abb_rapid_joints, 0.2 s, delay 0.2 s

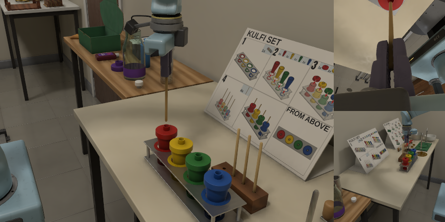R joints 12 13 -5 100 -21 79 6, 486 -126 249, 0 0 -100, -72 -70 0, 4. Torso joints 455. Camera 155 -761 496, 42 80 -44, 89 -46 1
MoveAbsJ [12.4,13.3,-4.9,99.9,-21.2,78.6,6.0], vmax, fine, tool0;
g_MoveTo 4.5;
Set_torso [454.9];

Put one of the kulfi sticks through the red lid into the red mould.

MoveAbsJ [12.4,14.1,-4.9,101.2,-20.2,76.1,6.8], vmax, fine, tool0;
g_MoveTo 1.4;
